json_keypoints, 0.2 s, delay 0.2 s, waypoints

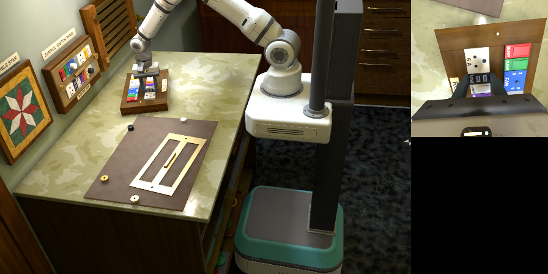R 643 -54 58, 0 0 -100, 95 32 0, 46. Base. Camera -88 1347 940, 27 -75 -60, -96 -26 -9
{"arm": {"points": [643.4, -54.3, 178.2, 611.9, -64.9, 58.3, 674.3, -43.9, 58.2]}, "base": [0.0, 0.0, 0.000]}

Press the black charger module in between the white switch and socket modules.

{"arm": {"points": [642.5, -54.3, 176.2, 606.3, -67.0, 56.1, 679.9, -41.8, 56.4]}, "base": [0.9, 0.0, 0.000]}
